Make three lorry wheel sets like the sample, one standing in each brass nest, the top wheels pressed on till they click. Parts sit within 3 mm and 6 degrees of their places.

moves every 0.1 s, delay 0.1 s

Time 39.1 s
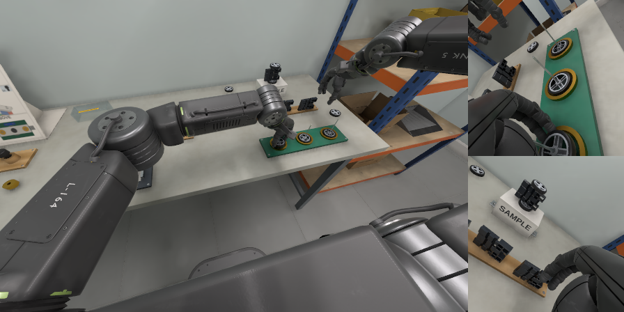C552 R576573371500600500494500600047t513510605i520569606m505569605r492534556l483533550e609513281 L541598343500600500427500431039t512493604i520441606m505441605r491464547l482465543e453553301

R462518530 L499494499t500501500i500498500m500498500
R457520533500498500500 L499487499t500502500i500497500m500497500
R457520532501498500500 L497474499t500504500i500493500m500493500r500501501l500500501e499484500
R461518528501498500500 L492464499t501509500i500485500m500486500r501502503
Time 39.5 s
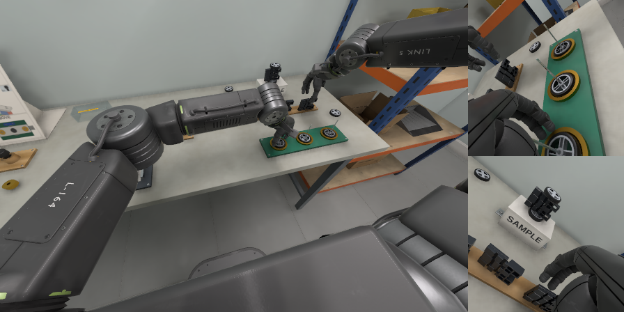C553 R564579381500600499492501600047t513510605i520569606m505569605r492534556l483533550e598511294 L540595343500600500428500430046t512495604i520437606m505437605r491465547l482465543e453551300

R467515523 L476462502500498500500t501512500i500482500m500482500r500501505l500502504
R474511518 L458467505500497500500i500486500m500485500l500501503
R482508512501499501500 L442477508500496500500t500503500i500493499r500500502l501501505
R488504508 L434486509500496500500t500498500r500500502
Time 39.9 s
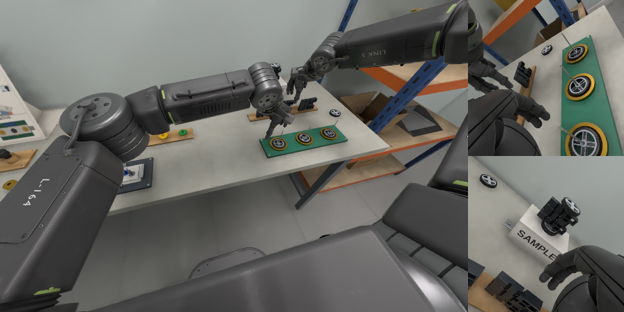C553 R556584388500600499491501600047t513510605i520569606m505569605r492534556l483533550e590512302 L530585345500600500430500429076t513507604i520418606m505418605r491466552l482467547e443545300

Re497506506 L430494509500496500500l501501502e443499492
R497500501 L429499509500496500500r500500502l500500501e444501488
L428501510500495500500r500500502l500500501e446501485
L428502510500495500500
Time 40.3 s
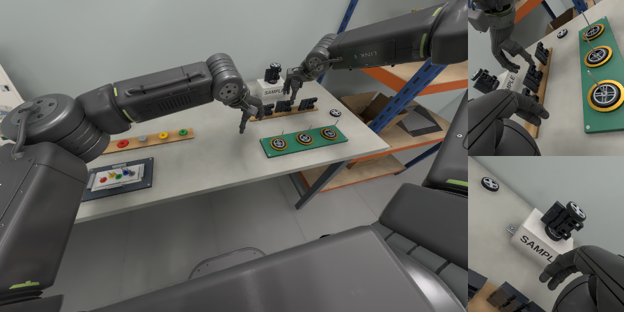C553 R554585389500600500491500600047t513510605i520569606m505569605r492534556l483533550e590513304 L509584348501600501433501426074t513504604i520418605m505417605r492466554l482467550e425545297

L428502510499495501500
L429502509499495501500
L429501509500496501500
L429501510500496500500
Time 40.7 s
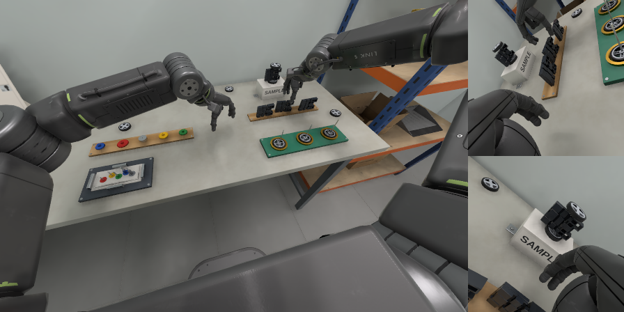C553 R554585389500600500491500600047t513510605i520569606m505569605r492534556l483533550e590513304 L486584352500600500437500422074t513504604i520418605m505417605r492466555l482467550e410547290

L429501510500495500500
L429502510500495500500e468504477
L429502510500495500500e471503477
L428502510500495500500e474502477
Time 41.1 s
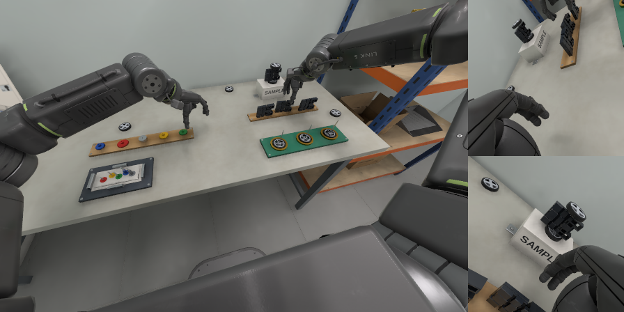C553 R555585389500600500491500600047t513510605i520569606m505569605r492534556l483533550e590513304 L464585356501600500441501419074t513504604i520418605m505417605r492466555l482467550e399549283

L428502510500495500500
L429502510500495501500
L429502509500496501500
L429502509500496501500
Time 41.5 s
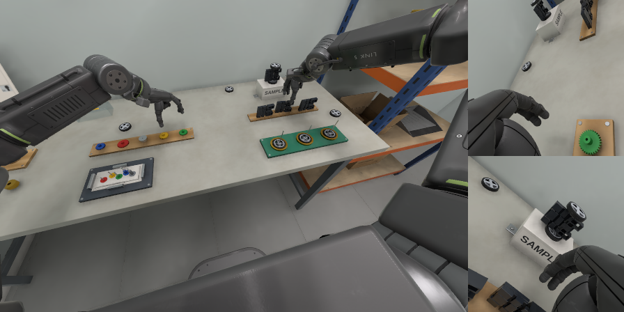C553 R555585389500600500491500600047t513510605i520569606m505569605r492534556l483533550e590513304 L442586359500600500446500416074t513504604i520418605m505417605r492466555l482467550e392550276

L429502509500496500500
L429503510500495500500
L429503510500495500500
L431504510500495501500e499501498
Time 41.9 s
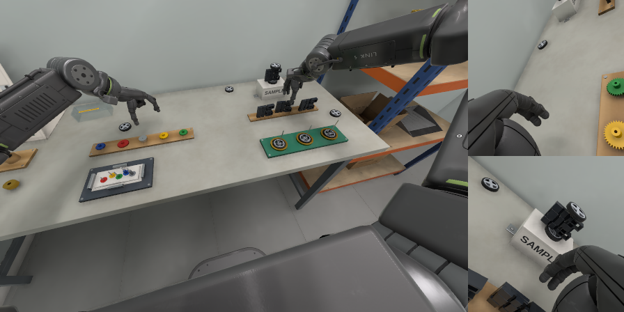C553 R555585389500600500491500600047t513510605i520569606m505569605r492534556l483533550e590513304 L419587363501600500450500414074t513504604i520418605m505417605r492466555l482467550e389552272

L437507508500496501500e501500500
L445510507501496501500
L457512505
L467512504501497501500
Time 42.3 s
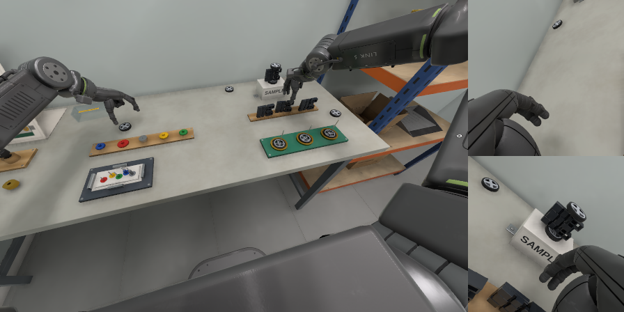C553 R555585389500600500491500600047t513510605i520569606m505569605r492534556l483533550e590513304 L401590366501600500453500412074t513504604i520418605m505417605r492466555l482467550e389553272

L479510503
L486507501
L493504500
hold
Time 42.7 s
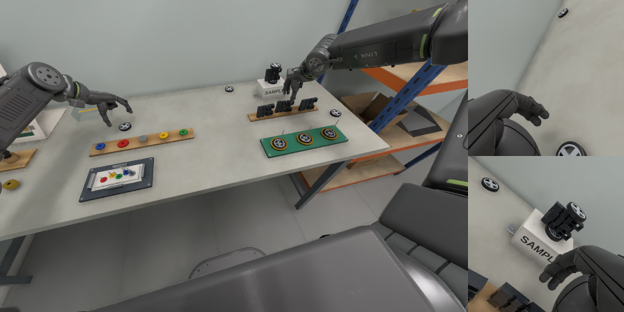C553 R555585389500600500491500600047t513510605i520569606m505569605r492534556l483533550e590513304 L395592367500600500455500411074t513504604i520418605m505417605r492466555l482467550e390554273

L499501499500500500500
L500500499
hold
hold
hold
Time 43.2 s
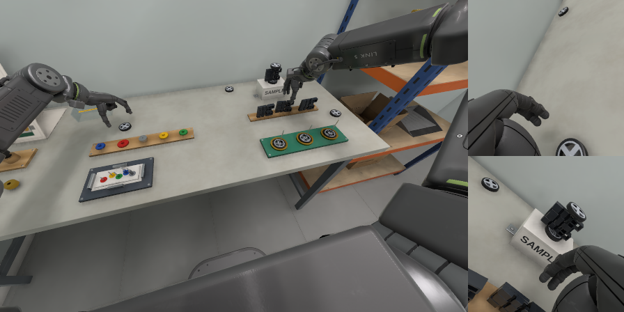C553 R555585389500600500491500600047t513510605i520569606m505569605r492534556l483533550e590513304 L395593367500600500455500411074t513504604i520418605m505417605r492466555l482467550e390554273

hold
L501499499
hold
R501500499
L501499499
hold
R500499499
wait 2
R499504499500499500500t500504500i500495500m500495500
R499509499500497500500
R499514500t500504500i500495500m500495500
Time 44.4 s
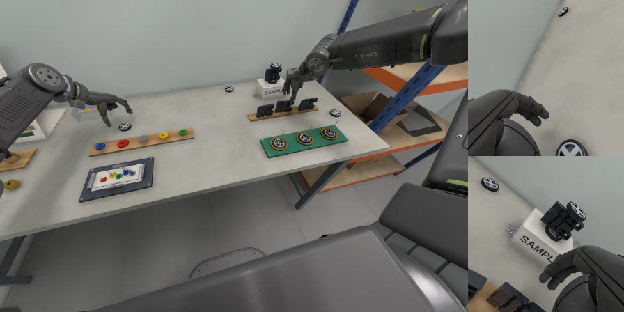C553 R555585389500600500490500600043t513511605i520567606m505567605r492534556l483533550e590513304 L395593367500600500454500411074t513504604i520418605m505417605r492466555l482467550e390554273

R499516500500497500500t500504500i500494500m500495500
R500516499t500504500i500494500m500495500
R499514499500498500500t500504500i500494500m500495500
R500511499t500505500i500494500m500495500
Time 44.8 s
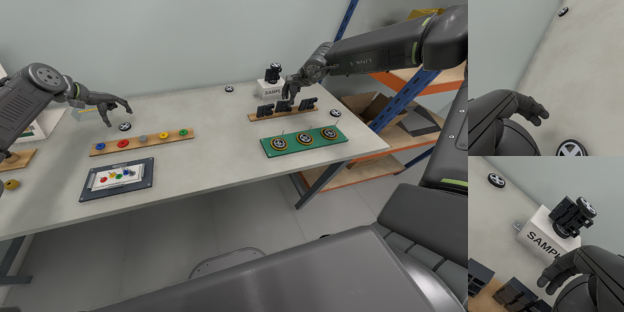C553 R554590389500600500487500599032t513516605i520560606m505560605r492534556l483533550e590515305 L395593367500600500454500411074t513504604i520418605m505417605r492466555l482467550e390554273

R500507499t500505500i500494500m500495500
Rt500505500i500494500m500495500
Rt500505500i500494500m500495500
Rt500505500i500494500m500495500
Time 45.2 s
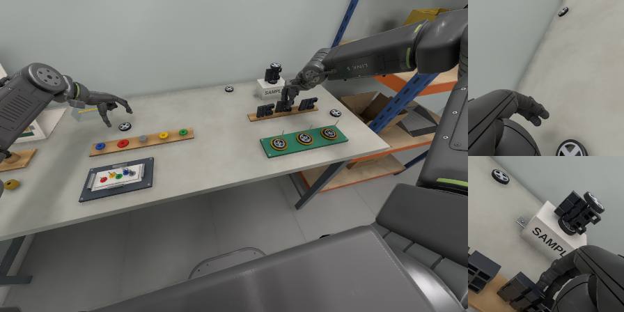C553 R554593389500600500486500599019t513522605i520552606m505554605r492534556l483533550e590516306 L395593367500600500454500411074t513504604i520418605m505417605r492466555l482467550e390554273

Rt500505500i500494500m500495500
Rt499506500i500493500m500495500
Rt499506500i500493500m500495500
Rt500505498i499496498m500498499r500500499
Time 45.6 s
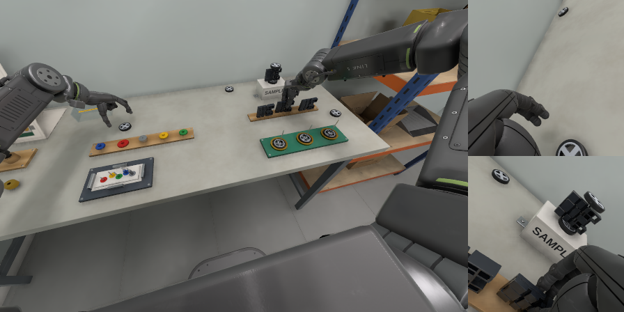C553 R554593390500600500486500599010t513526605i521547607m505549606r492534556l483533550e590516306 L395593367500600500455500411074t513504604i520418605m505417605r492466555l482467550e390554273

Rt501512496i498494497m500495497r500500498l500500499
Rt503519492i497493496m500492495r500500497l500500498
Rt503521492i498493496
R500498498i498491495r500500497l501500498
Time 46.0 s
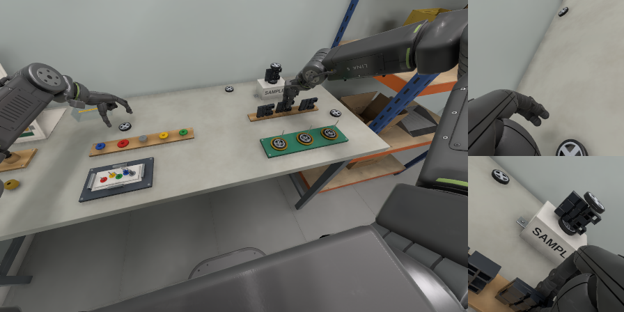C553 R554593389500600500486500599007t512527604i520546606m506549605r492534554l482533549e590516306 L395593367500600500454500411074t513504604i520418605m505417605r492466555l482467550e390554273

R500489498t503517494l501500498
R501479496m499491496r500500498
R503469486r500500498l500500498
R506464473
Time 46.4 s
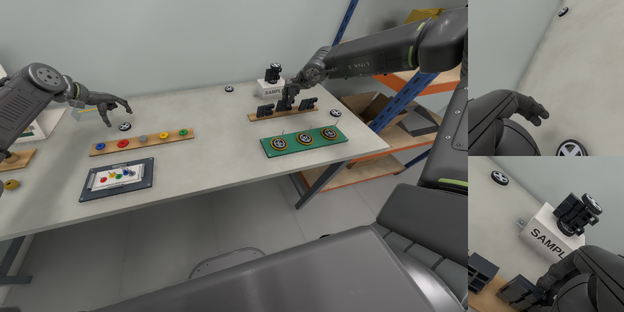C553 R554589389500600500486500599007t513528604i521546606m506549605r492533551l483533546e591514304 L395593367500600500454500411074t513504604i520418605m505417605r492466555l482467550e390554273

R511465456r500500498l500500498
R514470443
R517475435500501500500
R517479432
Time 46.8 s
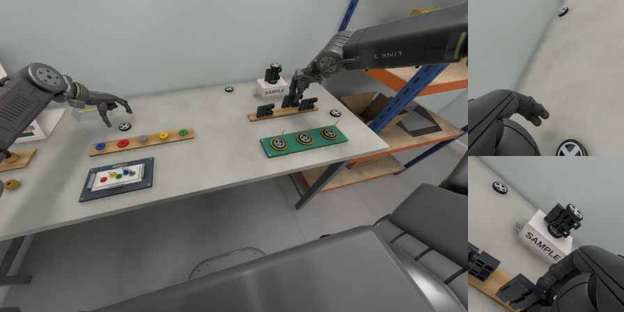C553 R558579376500600501486499599007t513528604i521546606m506549605r492533549l482533544e601509290 L395593367500600500454500411074t513504604i520418605m505417605r492466555l482467550e390554273

R515482435r500501499l500501499e538507447
R513486442e532511453
R510491452e524511462
R508496463e517509471 L500499499
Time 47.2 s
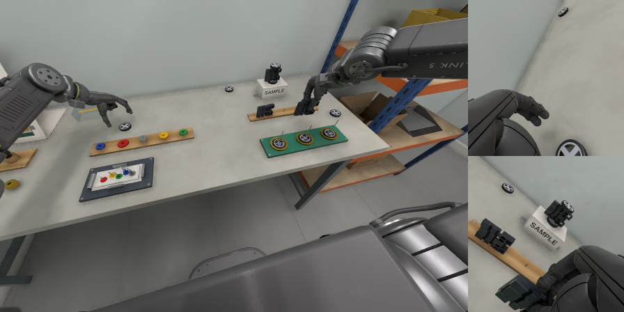C552 R563574357500600501487499599007t513528604i521546606m506549605r492534548l482534544e612512274 L395593367500600500454500411074t513504604i520418605m505417605r492466555l482467550e390554274

R505500473r499501499l500501499e510506481
R504502482e505504489
Re502502495
hold
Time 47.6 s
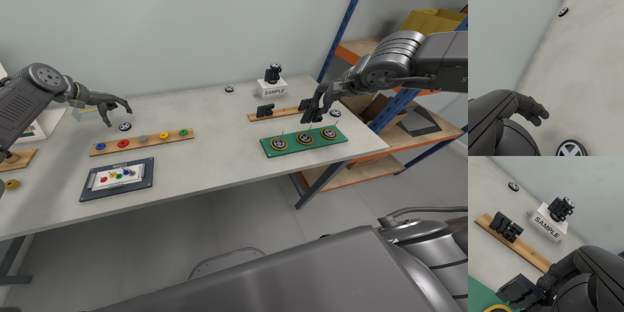C552 R564574349500600501487499599007t513528604i521546606m506549605r491535547l482535543e615513268 L395593367500600500454500411074t513504604i520418605m505417605r492466555l482467550e390554274

Rr500501499
hold
hold
R500500500499497498500
R499501502499495496500
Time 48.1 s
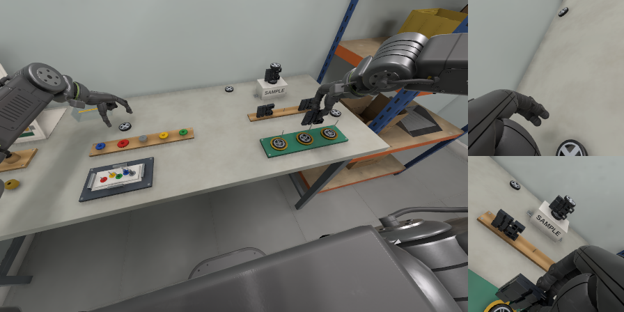C552 R564574348500600500487500599007t513528604i521546606m506549605r491536547l482535543e615513268 L395592367500600500454500411074t513504604i520418605m505417605r492466555l482467550e390554274

R499503502499495496500
R499504501
R500505499
R500505499
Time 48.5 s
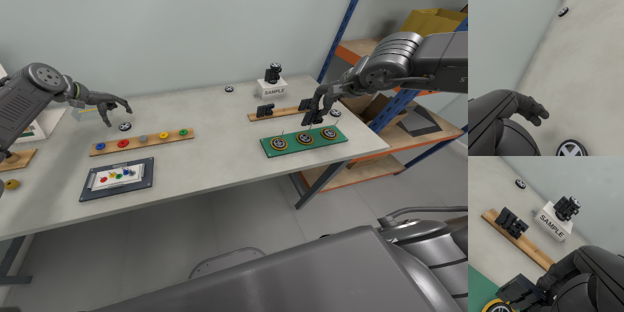C553 R564575349504600499483502598007t513528604i521546606m506549605r491536547l482535543e615513270 L395592367500600500455500411074t513504604i520418605m505417605r492466555l482467550e390554274

R500506498
R500506499
Rt504518494
hold
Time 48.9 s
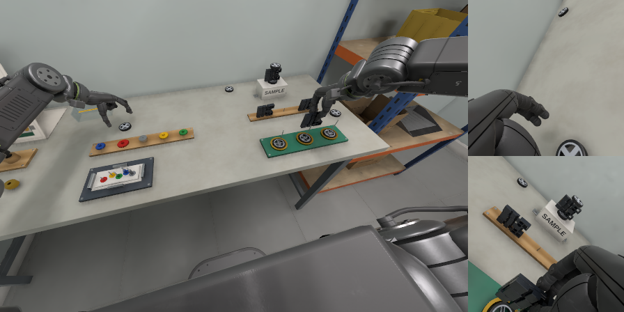C552 R564577349504600499482502598007t513528604i521546606m506549605r491536547l482535543e615514270 L395592367500600500455500411074t513504604i520418605m505417605r492466555l482467550e390554274

hold
hold
R501508498
R501517498
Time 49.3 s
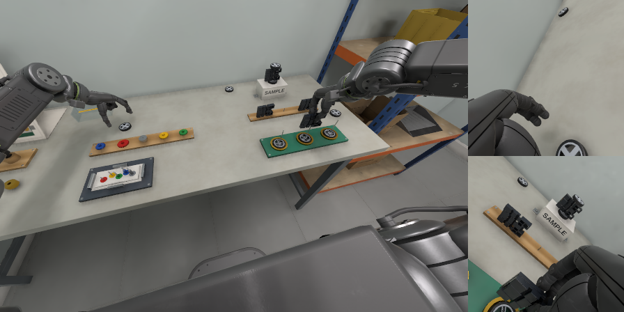C552 R564577349504600499482502598007t514527605i521546606m505548605r491536547l482535543e615514271 L395592367500600500454500411074t513504604i520418605m505417605r492466555l482467550e390554274

R500526499
R500530499
R500527499
R500522498
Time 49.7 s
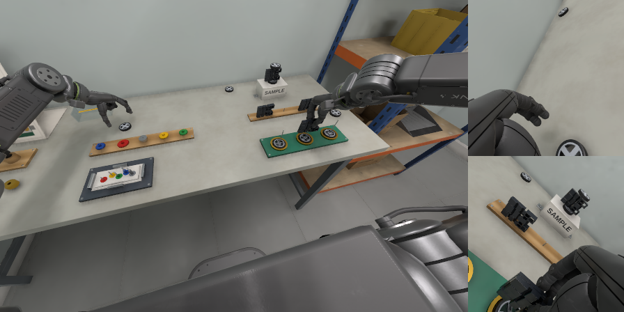C553 R564585349504600499482502598007t514527605i521546606m505548605r491536547l482535543e616518273 L395592367500600500455500411074t513504604i520418605m505417605r492466555l482467550e390554274

R500514498
R500508499t501518493
R500504499
hold
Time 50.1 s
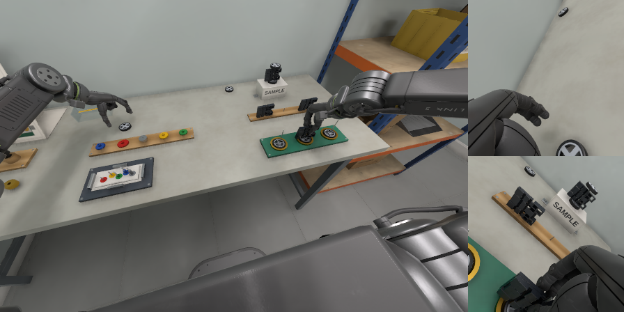C552 R564590349504600499482502598007t514527605i521546606m505548605r491536547l482535543e616520275 L395592367500600500454500411074t513504604i520418605m505417605r492466555l482467550e390554274

hold
hold
Rt501514496i498492497m499494497
R500499499500499500500t500505499i499497499m500498499
Rt500499500i500501500m500501500
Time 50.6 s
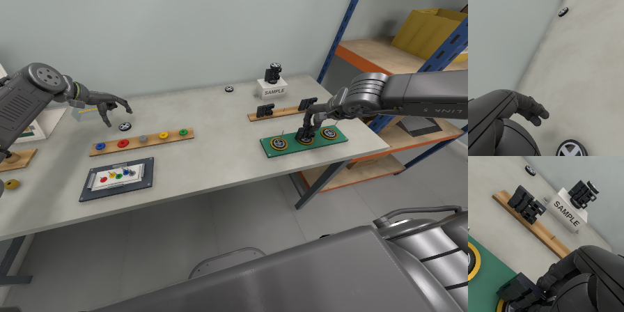C552 R564590349504600499482502598008t514527605i521546606m505548605r491536547l482535543e616520275 L395592367500600500455500411074t513504604i520418605m505417605r492466555l482467550e390554274

R500498499500500500500t500499500i500502500m500501500
R500493499t500499500i500502500m500502500
R500487499t500498500i500502500m500502500
R498475501t500495500i500507500m500505500r500499501l500500501
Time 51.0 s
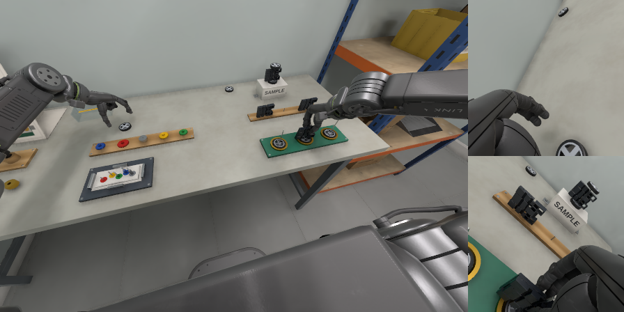C553 R564589349504600499482502598012t513525605i521549606m505551605r491536547l482535543e616519274 L395592367500600500455500411074t513504604i520418605m505417605r492466555l482467550e390554274

R495466504500499501500t500490500i500513500m500510500r500498503l500499503
R485466516500498501500t500486500i499517500m500515500r500499505l500499505
R473474529501496501500t499488500i499514500m500514500l500500503e475479528
R463488540501494501500t499494500r500500502l500500501e465479544
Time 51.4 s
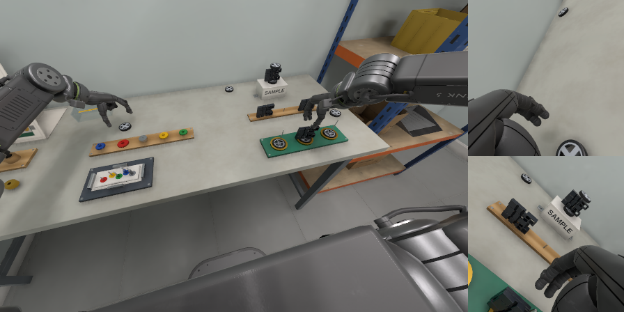C552 R562580352503600499481502598038t513513605i520564606m505563605r492534551l481534546e612514277 L395592367500600500455500411074t513504604i520418605m505417605r492466555l482467550e390554274

R456501547501493502500r500500503l500500501
R453509549500492502500
R453513548501492502500
R456514544501492502500r500500502l501500501
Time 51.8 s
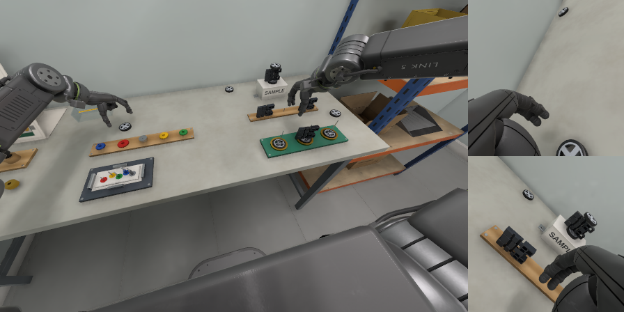C553 R549580366503600499474502597047t512510605i520569606m505569605r492534554l481534547e599509293 L395593367500600500455500411074t513504604i520418605m505417605r492466555l482467550e390554273

R461513539501493502500l501500501
R469510532501495502500l500500501e473514533
R476508525501496502500l500500501e483518525
R485505517e490516518
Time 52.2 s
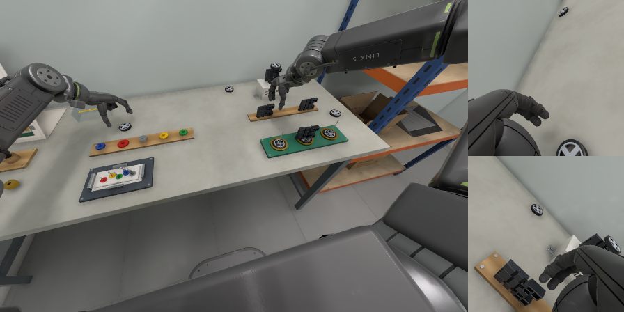C553 R537584378501600499467502594047t512510605i520569606m505569605r492534555l482534549e589512304 L395593367500600500455500411074t513504604i520418605m505417605r492466555l482467550e390554273

R490503510
R495501505
hold
hold
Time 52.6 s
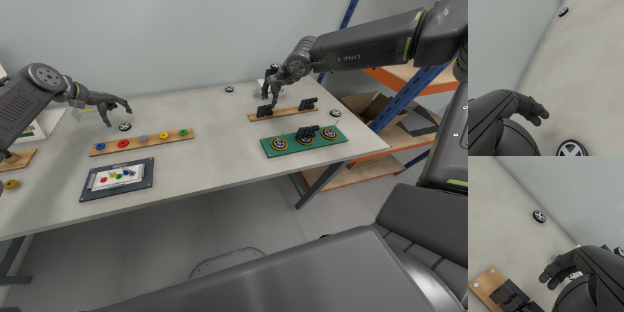C553 R534585382500600499466501594047t512510605i520569606m505569605r492534555l482534549e588514306 L395593367500600500454500411074t513504604i520418605m505417605r492466555l482467550e390554273

hold
hold
R500505499500501500500t500504500i500495500m500495500l501499501
R500509499500503500500
R500514499t500504500i500495500m500495500
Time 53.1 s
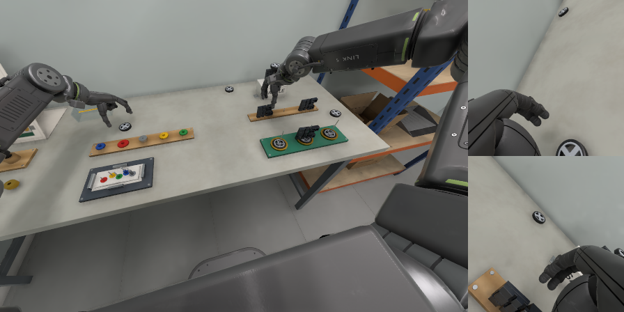C553 R534586383500600500466500594043t512511605i520566606m505567605r492534555l482533550e587515307 L395593367500600500455500411074t513504604i520418605m505417605r492466555l482467550e390554273

R500517499501503500500t500505500i500494500m500495500
R500516499501503500500i500493500m500495500
R500514499t500505500i500493500m500495500
R500510499t500505500i500493500m500495500
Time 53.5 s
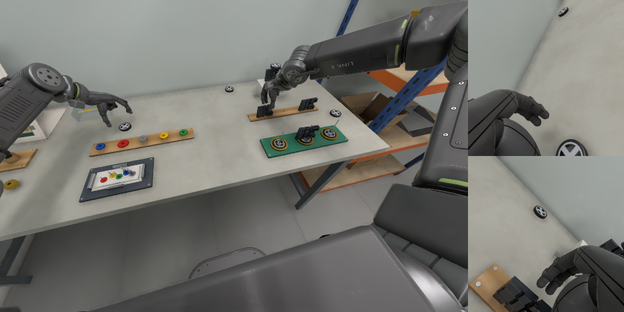C553 R534591383500600500469500595031t513517605i520559606m505561605r492534556l482533550e585515308 L395593367500600500454500411074t513504604i520418605m505417605r492466555l482467550e390554273

R500507499t500506500i500493500m500495500
Rt500506499i500493499m500495500
Rt500506499i500493499m500495500
Rt500505500i500494500m500495500
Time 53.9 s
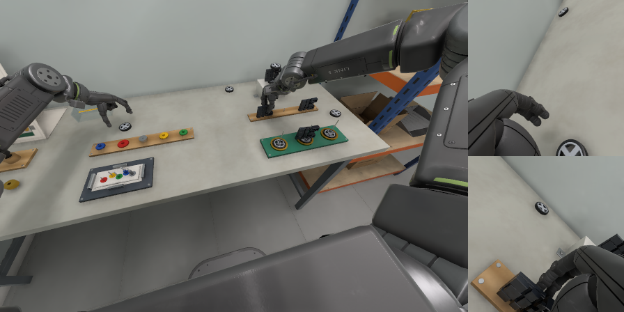C553 R534593383500600500470500595016t513523605i520550605m505554605r492534556l482533550e585515309 L395593367500600500454500411074t513504604i520418605m505417605r492466555l482467550e390554273

Rt500504500i500495500m500495500
Rt500502500i500496500m500495500
Rt500499500i500500499m500494500
Rt501506499i499496499m500498499
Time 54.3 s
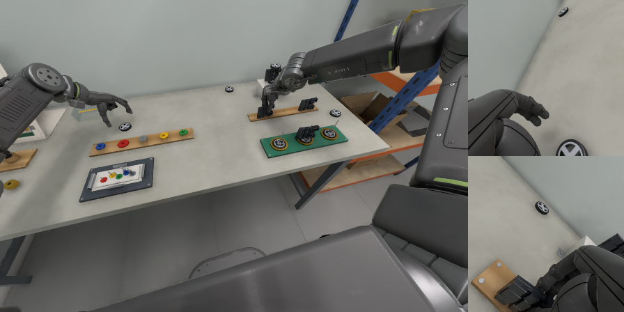C553 R534593383500600500470500595010t512525605i520546606m505549606r492534556l482533550e585515309 L395593367500600500455500411074t513504604i520418605m505417605r492466555l482467550e390554273

Rt501515496i498494498m500497498r500500498l500500498
Rt502521493i498491497m499495496
Ri498490496m499493496r500500497
R500498499t502519493i497488495m499491495l501500498
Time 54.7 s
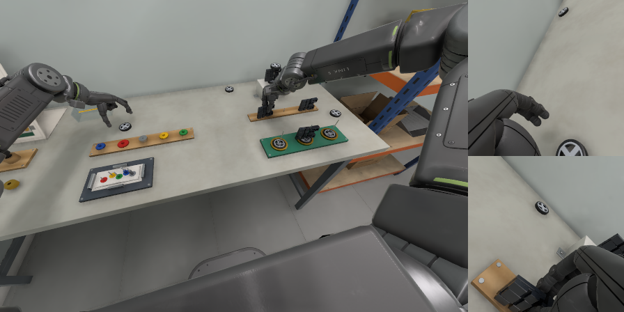C553 R534593383500600500470500595007t512527605i520546606m505549605r492534554l482533548e585515309 L395593367500600500455500411074t513504604i520418605m505417605r492466555l482467550e390554273

R500490498r500500498
R501480496m500491496r500500498l501500498
R502470487500501500500t503519493r500500498l500500498e512492487
R504465475500503500500e522493481
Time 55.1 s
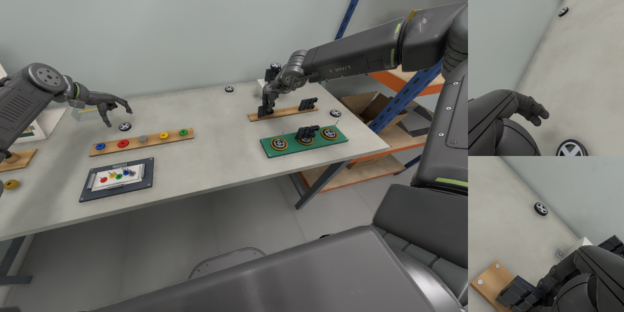C553 R534590382500600500470500595007t512527605i519546606m505549605r492534551l483533546e586514307 L395593367500600500454500411074t513504604i520418605m505417605r492466555l482467550e390554273

R507466459500504500500r500500498l500500498e529492473
R510470447500506500500
R511475438500507500500
R511478435499507500500r500501498l500501499
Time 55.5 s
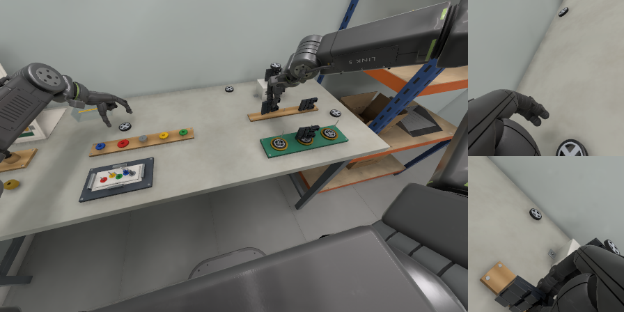C553 R536580370500600501475499597007t512527605i519546606m506549605r492534549l482533544e596511297 L395592367500600500454500411074t513504604i520418605m505417605r492466555l482467550e390554273

R510482438499506500500
R509485444499506500500
R508491454499505500500
R506495464499504500500
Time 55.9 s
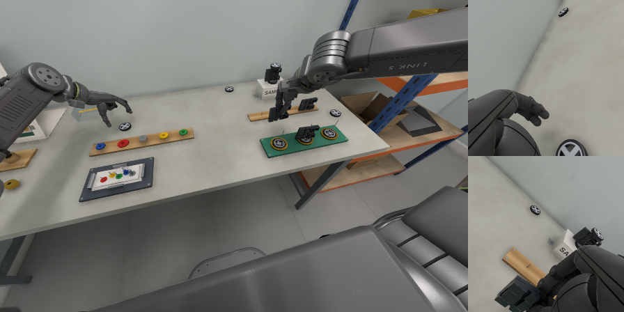C552 R539574352500600501482499598007t512527605i519546606m506549605r492534548l482534543e605510286 L395592367500600500454500411074t513504604i520418605m505417605r492466555l482467550e390554274

R504499474
R503501483
R502502490
R501501495
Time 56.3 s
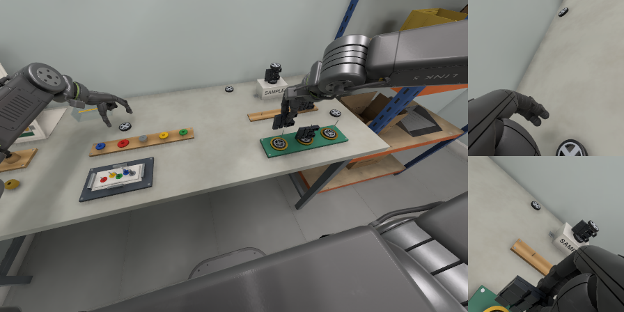C552 R540574344500600500484500599007t512527605i519546606m506549605r492534548l482534543e608511282 L395592367500600500454500411074t513504604i520418605m505417605r492466555l482467550e390554274

hold
hold
hold
R500499497501501502500
R500500497503502504500
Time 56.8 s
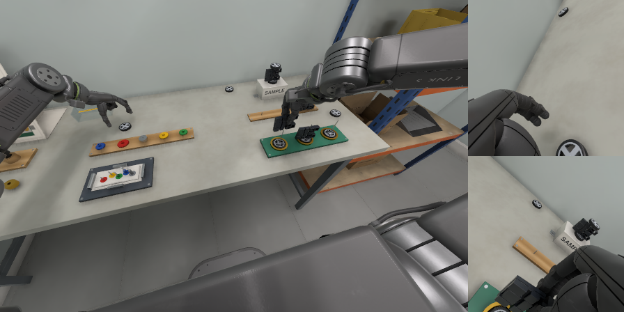C553 R540574343500600500484500599007t512527605i519546606m506549605r492534548l482534543e608511282 L395592367500600500454500411074t513504604i520418605m505417605r492466555l482467550e390554274

R500502497503502504500
R501503498
R500505498
R500505498
